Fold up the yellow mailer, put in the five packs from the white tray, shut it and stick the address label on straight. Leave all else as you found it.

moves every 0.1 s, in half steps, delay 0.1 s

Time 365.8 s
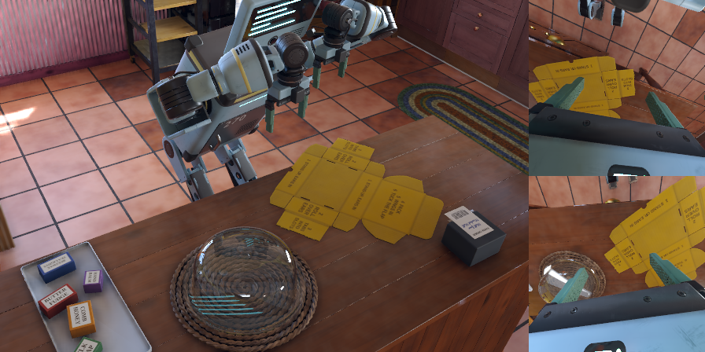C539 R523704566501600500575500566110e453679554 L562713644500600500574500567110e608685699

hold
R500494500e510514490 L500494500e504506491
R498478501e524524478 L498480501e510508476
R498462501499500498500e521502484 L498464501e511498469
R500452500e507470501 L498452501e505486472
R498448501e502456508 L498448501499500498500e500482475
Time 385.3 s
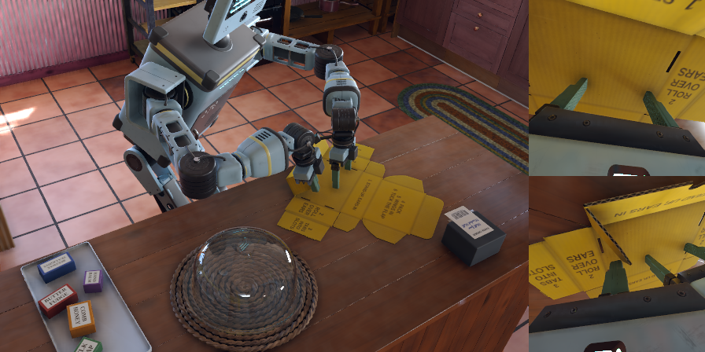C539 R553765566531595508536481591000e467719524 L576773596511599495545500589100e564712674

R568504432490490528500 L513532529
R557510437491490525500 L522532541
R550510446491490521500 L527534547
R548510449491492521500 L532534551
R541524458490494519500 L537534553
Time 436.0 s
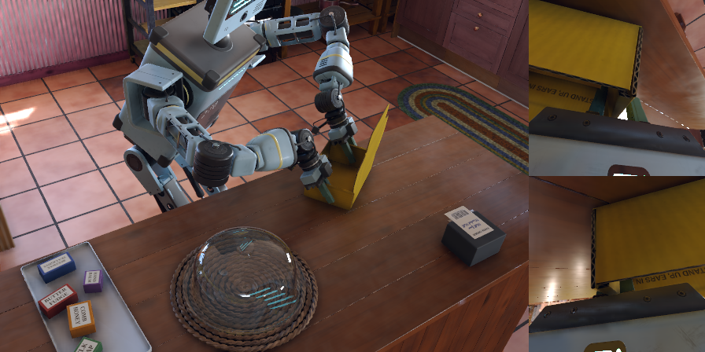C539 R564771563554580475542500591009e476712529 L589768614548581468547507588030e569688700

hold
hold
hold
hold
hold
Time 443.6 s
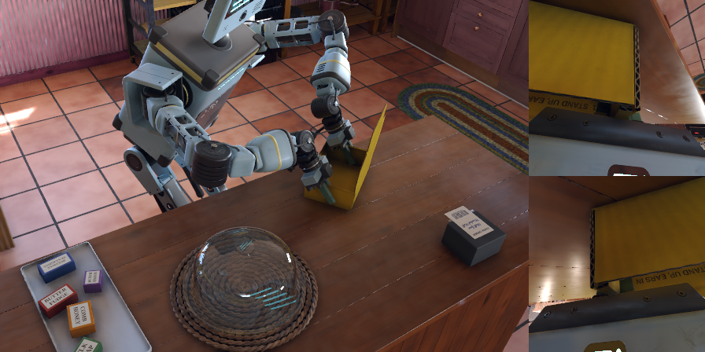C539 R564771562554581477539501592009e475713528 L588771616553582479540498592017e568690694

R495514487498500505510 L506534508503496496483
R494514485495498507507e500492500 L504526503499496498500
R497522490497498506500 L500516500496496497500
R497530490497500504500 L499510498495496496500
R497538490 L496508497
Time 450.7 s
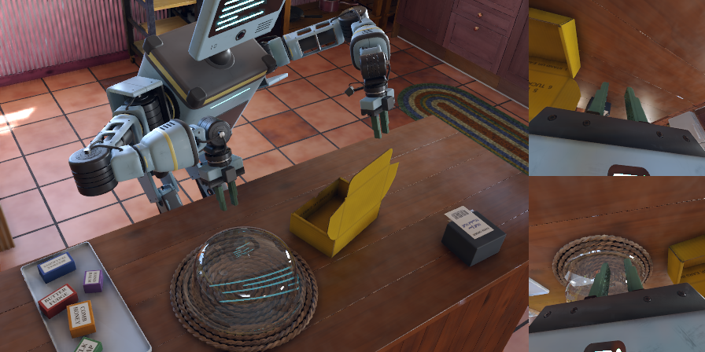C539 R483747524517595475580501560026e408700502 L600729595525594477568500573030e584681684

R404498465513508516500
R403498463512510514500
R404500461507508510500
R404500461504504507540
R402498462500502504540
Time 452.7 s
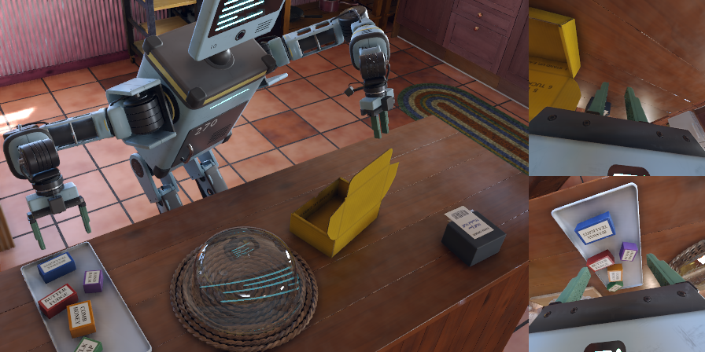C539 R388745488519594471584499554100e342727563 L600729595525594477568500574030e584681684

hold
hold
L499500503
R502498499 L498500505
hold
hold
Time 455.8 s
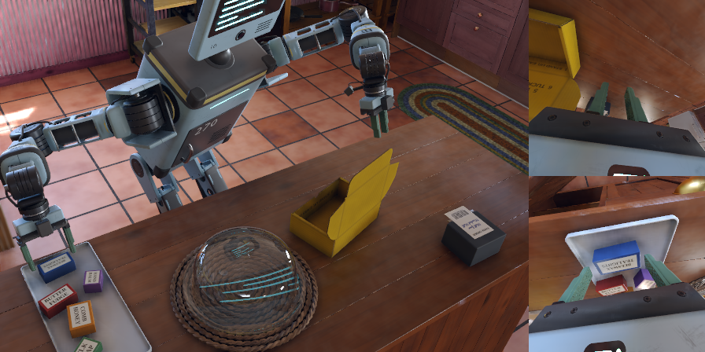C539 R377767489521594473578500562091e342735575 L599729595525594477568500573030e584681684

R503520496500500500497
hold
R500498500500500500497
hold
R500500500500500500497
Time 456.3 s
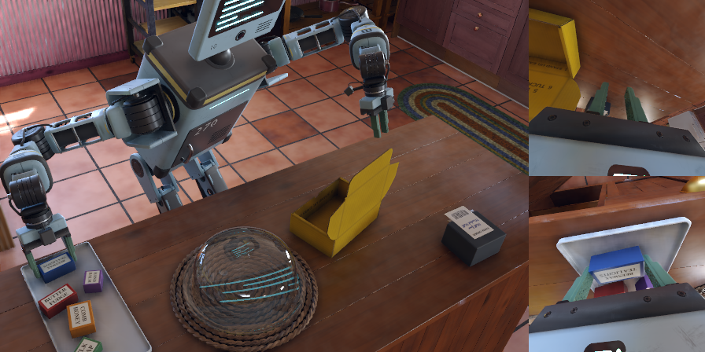C539 R377771488521594473578500562084e342736575 L599729595525594477568500574030e584681684

hold
hold
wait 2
R503476501
R508432502e498482483
R532414505e498478471
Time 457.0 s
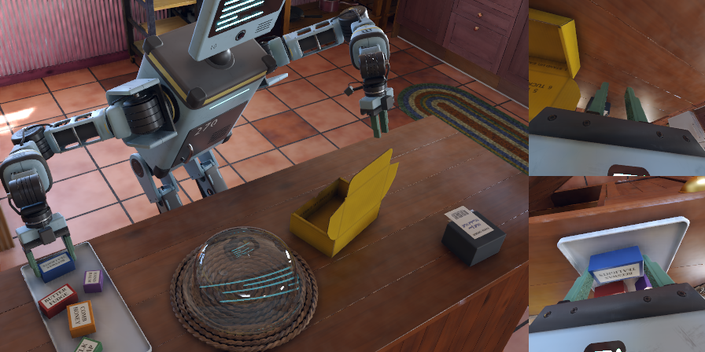C539 R378769488521594473579500562082e342736574 L599729595525594477568500574030e584681684

R568432513500498500500e502482462
R594458518
R603474519500496500500
R606486520502496499500e510484447
R608488519502496499500e514486438
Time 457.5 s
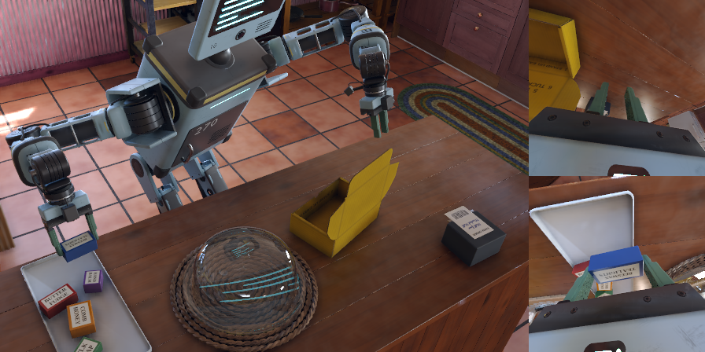C539 R396753492521594473577501563082e343730565 L599729595525594477568500574030e584680684

R606486520e521480430
R606486520499496498500e525474428
R606488520501496497500e534470420
R608488519502496499500e545468410
R607488522503496501500e555460407
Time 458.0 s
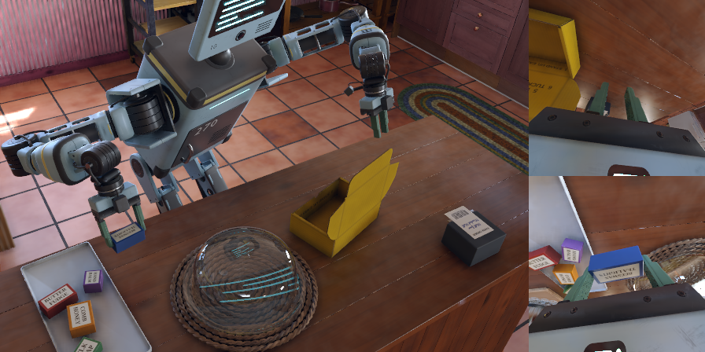C539 R426750497522594474576500566082e349724545 L599729595526594477568500574030e584681684

R605488527505496504500
R602490534507496505500
R598494543507496505500
R597496550504496503500e589458429
R594498556503496501500e591456442
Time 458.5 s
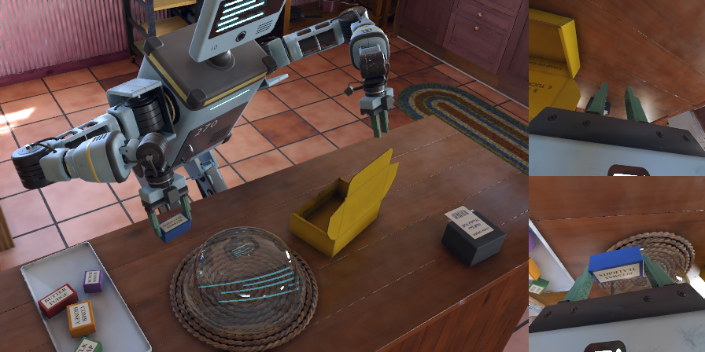C539 R454747505519596479573501568082e369712519 L599729595526594477568500574030e584681684

R591500560502496499500
R591500560499496498500
R592500557498496496500
R595500551497496495500e614468471
R599500545496496493500e615468481
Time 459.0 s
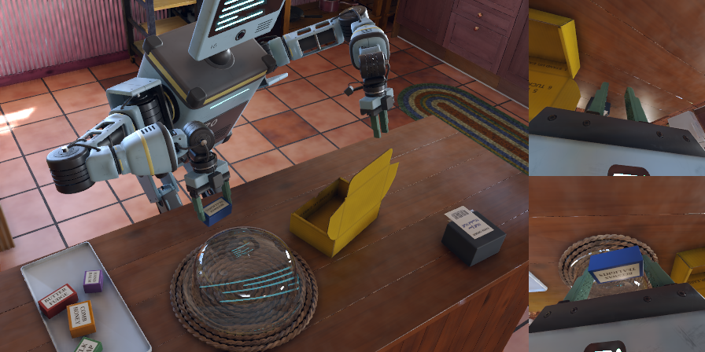C539 R483747522520596479571501571082e404699503 L599729595525594477568500574030e584680684

R602500538496496493500e612472490
R604500533497496495500
R604500528498496496500
R606502525
R609502521502496499500
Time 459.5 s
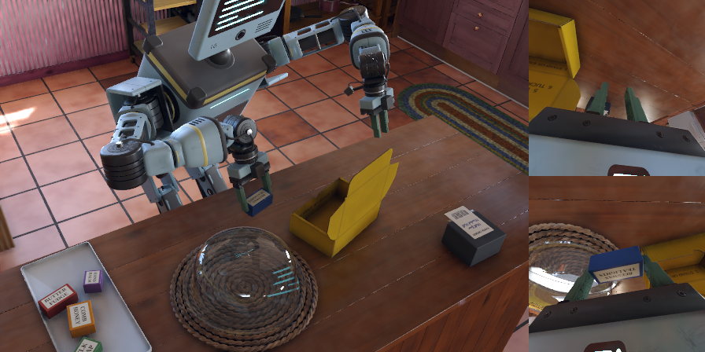C539 R508747531524594477569500573082e429695503 L599729595526594477568500574030e584681684

R608502519e601496527
R607504517e591496530
R608504515e590502536
R607506513e588508541
R607506513e587508548
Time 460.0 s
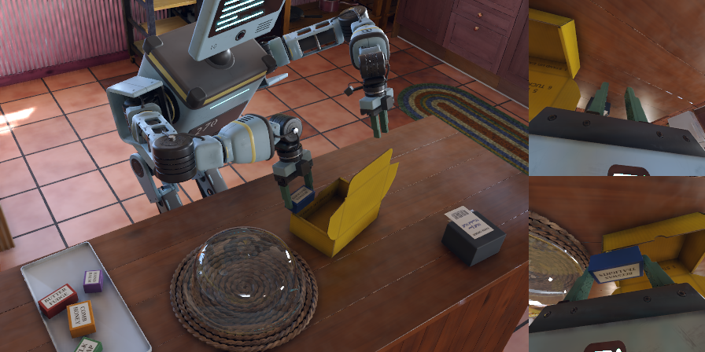C539 R538748536525594478568500574082e457695511 L599729595525594477568500574030e584681684

R607506513e584508555
R601504511
R589504509
R567504507
R545502503
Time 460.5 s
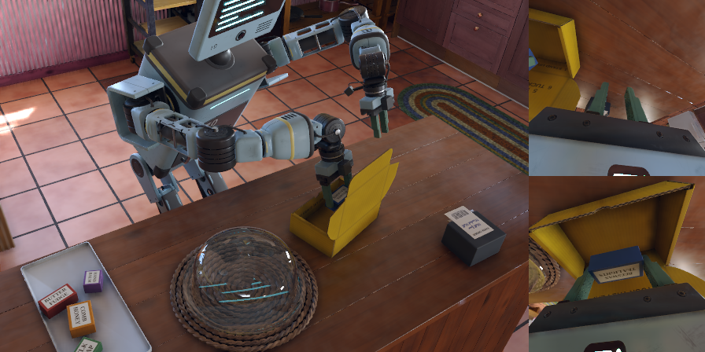C539 R566749540525594477567500574082e480698526 L599729595525594477568500574030e584681684

R534500500
R530500502
R530502502
R530502502
R524500503
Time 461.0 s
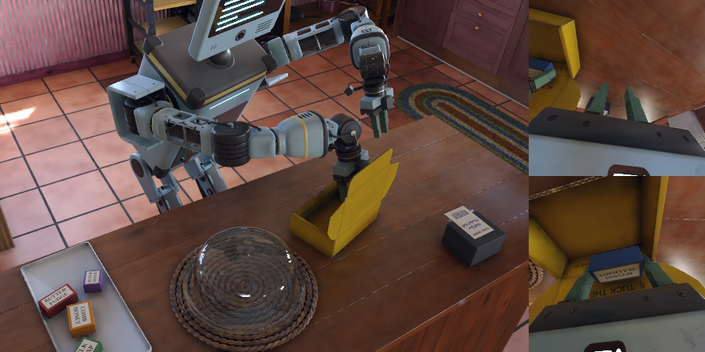C539 R577750541525594477567500574082e489700536 L599729595525594477568500574030e584681684

hold
hold
hold
hold
R499524498
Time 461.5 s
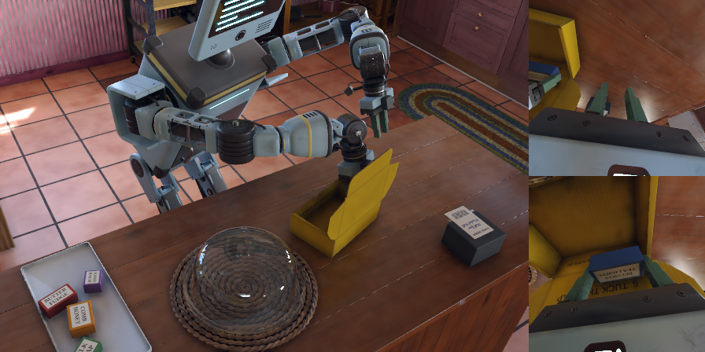C539 R580750542525594477567500574082e490701538 L599729595525594477568500573030e584681684

R497548499
R497558499e499524494
R499554498e501522497
R500554500e502526499
R501552502e500526500
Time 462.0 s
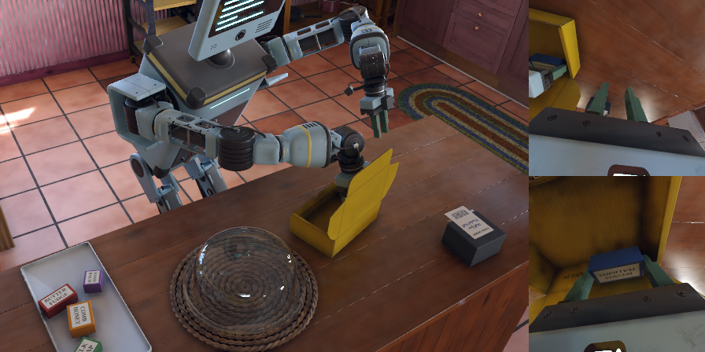C539 R579761541525594477567500574082e490706537 L599729595525594477568500574030e584681684

R501542502
R500528500500500500508
R498514501
hold
hold
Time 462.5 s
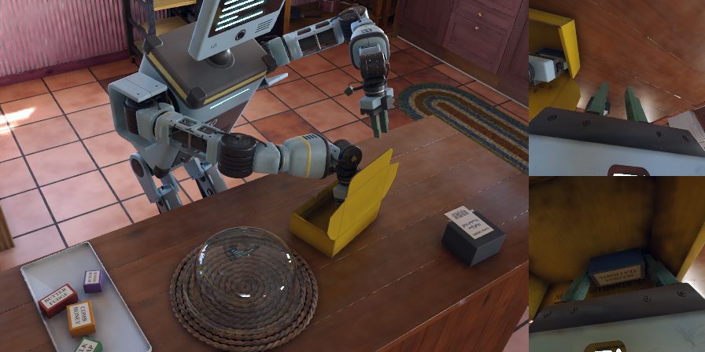C539 R579771541525594477567500574090e491711537 L599729595525594477568500574030e584681684

hold
hold
R498454501
R490410503
R463406506e470438469
R432428509e453444450
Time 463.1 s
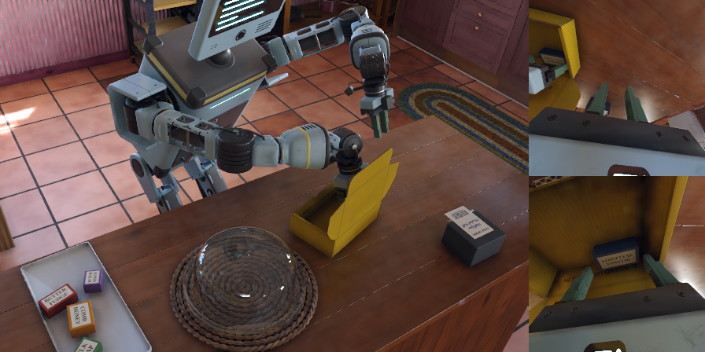C539 R577759542525594477567500574090e490706536 L599729595525594477568500573030e584681684

R410456498500500500500
R398480487
R393494483
R393496483
R392496481e413488444
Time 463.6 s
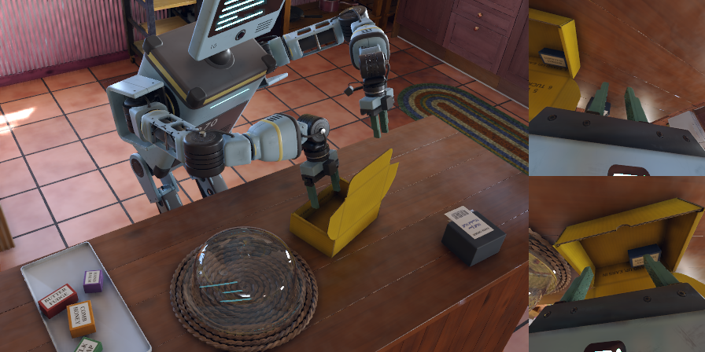C539 R549750540526594477567500574090e467697515 L599729595525594477568500573030e584681684

R392496481e410484455
R392496481
R392498481
R394496480498500501500
R392498476
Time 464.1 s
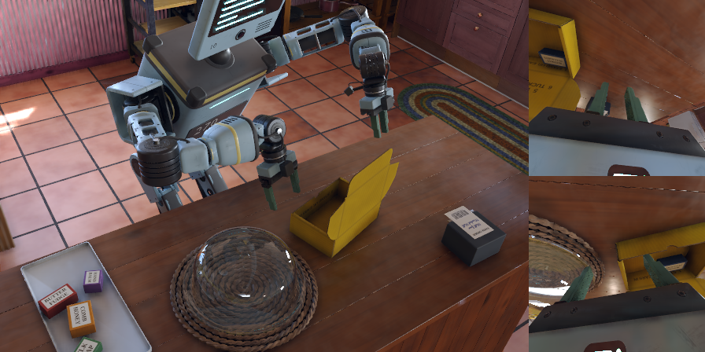C539 R522749535526594477567500574090e446695506 L599729595525594477568500573030e584680684

R394500471e389504483
R396500467
R396502467502502504500
R397500465503502505500
R400502461508500511500
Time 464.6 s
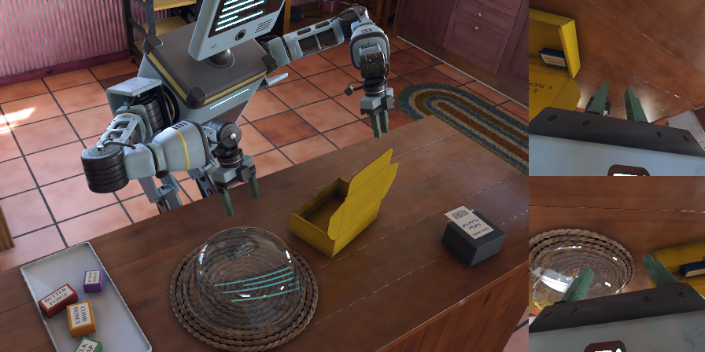C539 R493748527525594477567500574090e415698502 L599729595525594477568500573030e584681684

R400504458512500514500
R402506453511500512500
R405506449507502510500
R407508445500502504500
R409508445495500498500
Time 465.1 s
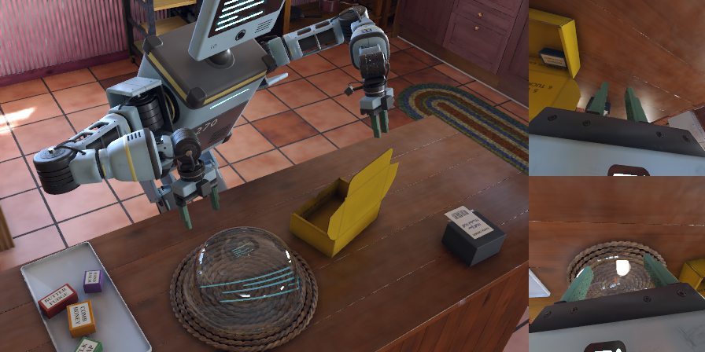C539 R466750515516598486568500574090e385706509 L599729595525594477568500573030e584681684

R409508445493500495500
R407508445492502493500e407544580 Le500500500
R409508445491502491500
R411508444490500490500
R408508443492500493500e442536583
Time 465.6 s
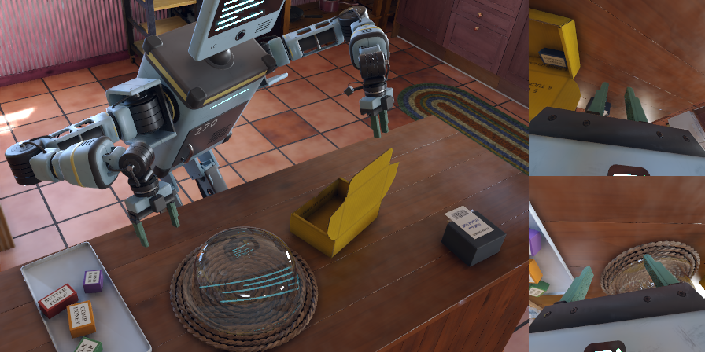C539 R438752498524595478568500573090e354719535 L599729595525594477568500573030e584681684

R409506445e462530564
R409508445498502501500e475518547
R407510445e482516539
R409506445e486514533
R409508445e490504524
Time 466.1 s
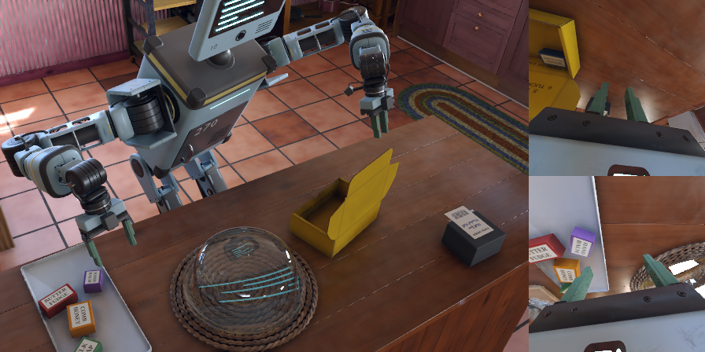C539 R416754485525594477568500573090e348725547 L599729595526594477568500573030e584681684

R406510444e494502514
R409508445e498506508
R409506445e500500500
R413508447e502496495
R438506461e502494492
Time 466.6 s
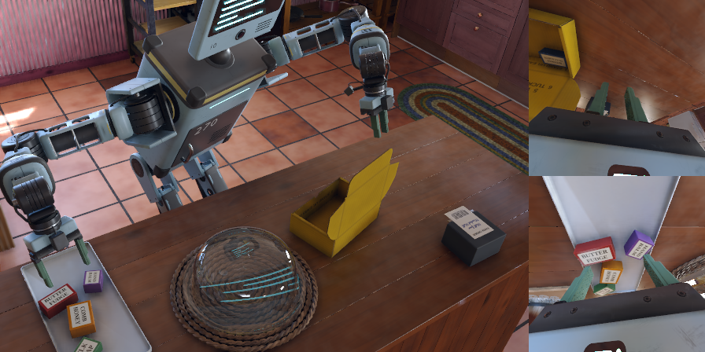C539 R390757470526594477568499573090e346726551 L599729595525594477568500573030e584680684

R465502478e502496495
R485500490e501498497
Re500500500
hold
hold
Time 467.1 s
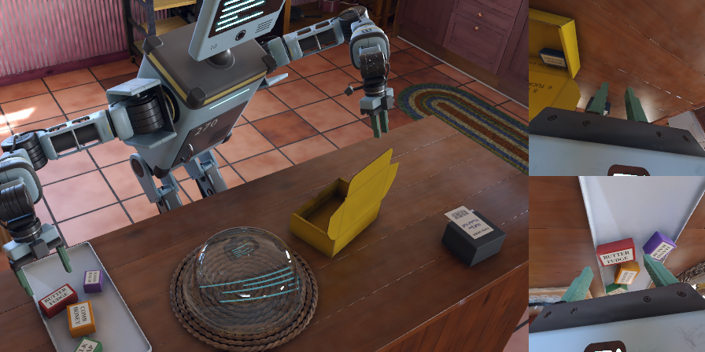C539 R383758465525594477568500573090e347725550 L599729595525594477568500574030e584681684

hold
R507520492
R514540483
R515552485
R512550489500500500497e505510493
R509542491
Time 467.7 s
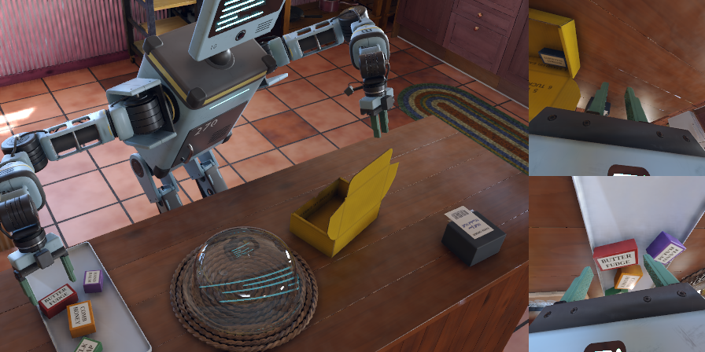C539 R385765463525594477568500573090e347725548 L599729595525594477568500574030e584681684

R506532494500500500497
R502518499
R500504500500500500497
hold
hold
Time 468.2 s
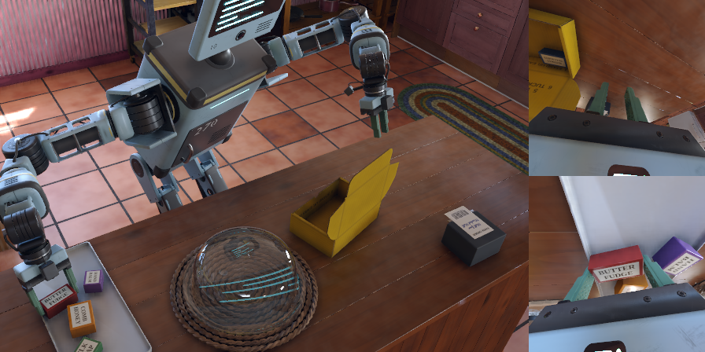C539 R386772461525594476568500573081e348726547 L599729595525594477568500573030e584681684

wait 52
R504480503
R507436505
R525418516500500500497e502492495
R554434537500500500496
R575458551
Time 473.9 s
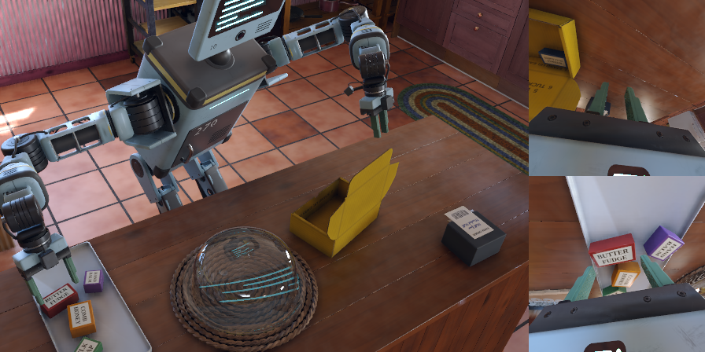C539 R389761463525594477568500573077e348725547 L599729595525594477568500574030e584681684

R585480557500500500497e500500500
R588488557e503506496
R588492557502498499497e507500487
R589492559e508490482
R589492559502500499497e512488475
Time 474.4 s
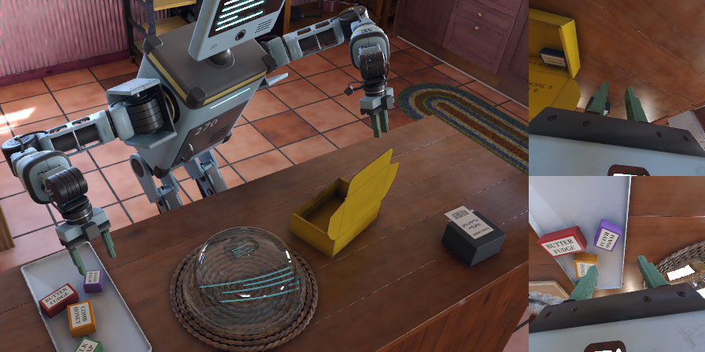C539 R412754478525594476568501573071e348724546 L599729595526594477568500574030e584681684

R589490559e515490469
R588492557501498497497e524488460
R588492557502498499500
R589492559504498503497
R586492558507498505500
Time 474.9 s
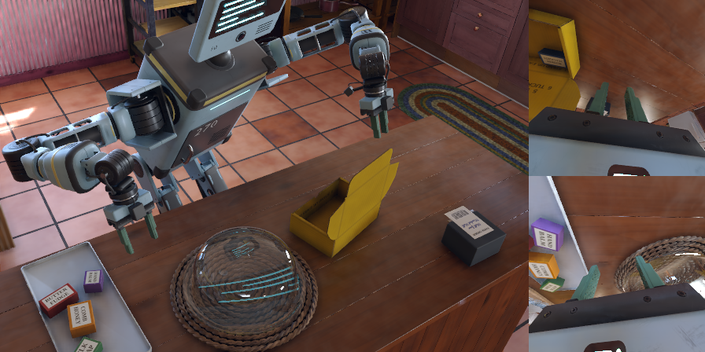C539 R436751494525594477568500573065e354720536 L599729595525594477568500574030e584681684

R586492558509500509497
R588492557509500509500
R588492557507500505497e591458428
R588492557505500502500e592454439 Le500496500
R588492557503498501497
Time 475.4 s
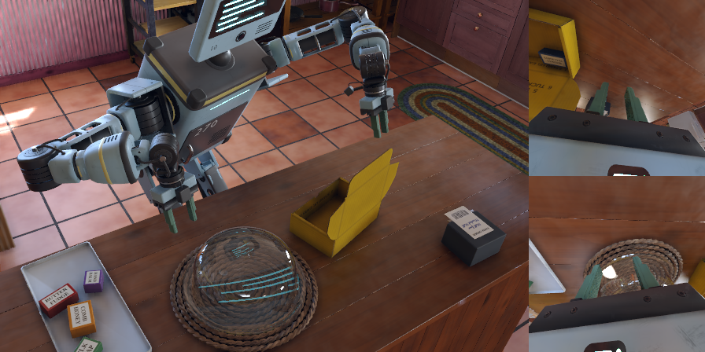C539 R460749510518597483568501573056e374710516 L599729595525594477568500574030e584681684

R588492555499498498500
R593494550496500493497
R594496545493500490500
R597498541493500490497e609468480
R599500536495498491500
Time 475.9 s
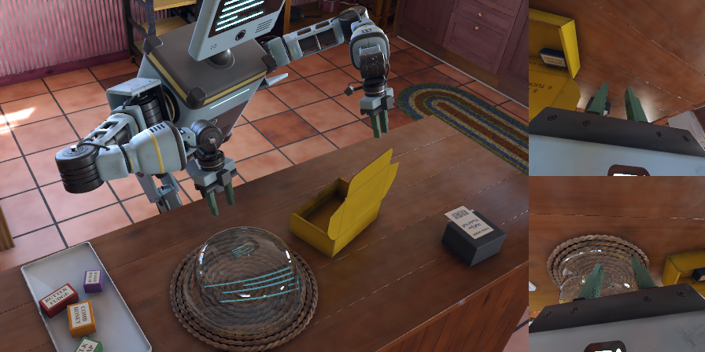C539 R485747524521596480568501574050e403700504 L599729595526594477568500574030e584681684

R599500533497498495497
R599502528
R603502519499500498497
R604504508e594494515
R602504495501500497497e583498519
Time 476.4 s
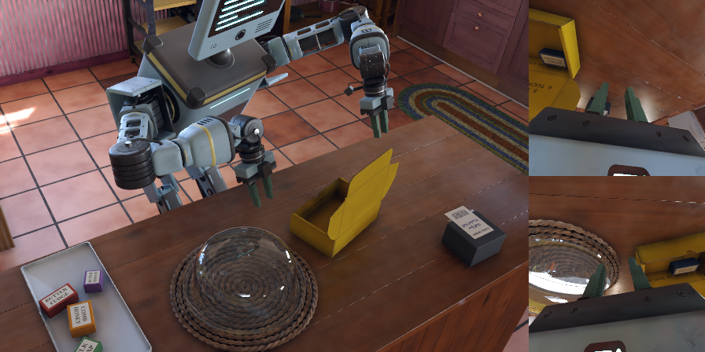C539 R513747532525594477567501574041e434695503 L599729595525594477568500574030e584681684

R602506486e578502522
R603508481500500500497e577508525
R601508477e577512529
R603508476499498498497e572510532
R603508476e574510540
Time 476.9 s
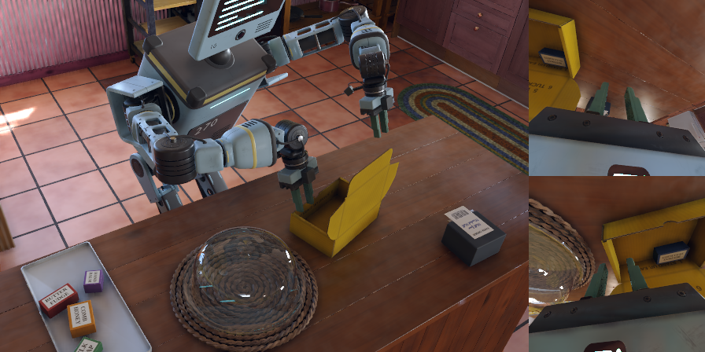C539 R541749529524594477568500574035e457696510 L599729595526594477568500574030e584681684

R602506475499500498497
R578506481
R535502490500500500497
R506498494
R497498495499500498497
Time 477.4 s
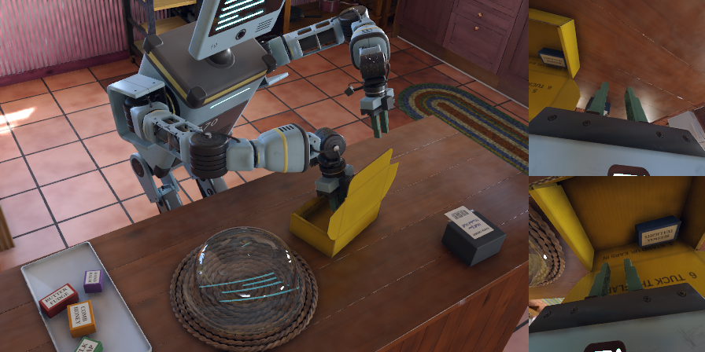C539 R563750525525594477567500574026e474699520 L600729595525594477568500574030e584680684

hold
R499500498500500500497
R500500500
R500500500500500500497
hold
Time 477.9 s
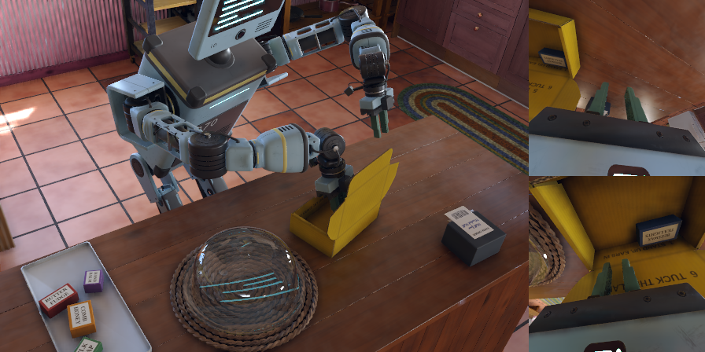C539 R563750524525594477567500574020e474699520 L599729595525594477568500574030e584680684

R500500500500500500497
hold
R500500500500500500497
hold
R500500500500500500497
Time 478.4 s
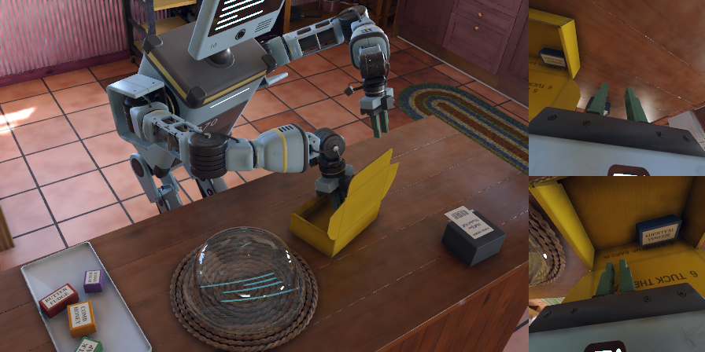C539 R563750524525594477567500574011e474699520 L599729595525594477568500574030e584680684

hold
R488500502500500500495
R446496509
R407492516e426482451
R392492519e415482452
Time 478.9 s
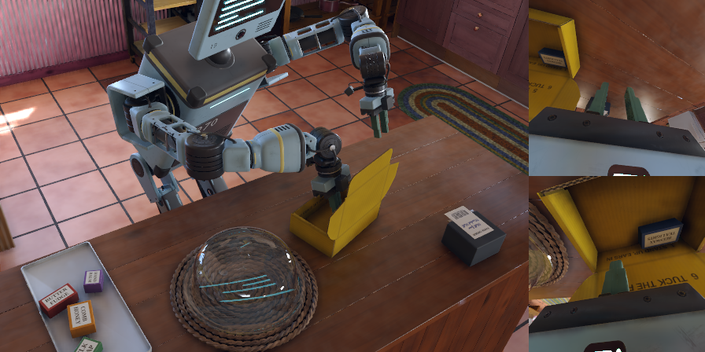C539 R558750525525594477567500574000e470698517 L600729595525594477568500574030e584680684

R391494522e416490459
R394494523e418486467
R391496520
R391494518
R392494510
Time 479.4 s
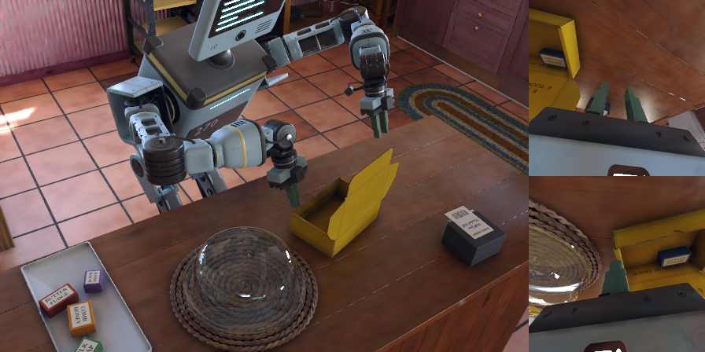C539 R529749531526594477567500574000e447695506 L599729595525594477568500573030e584681684

R390498498
R392498485e390506486
R393500474e384506496
R395500466
R398500462503502505500
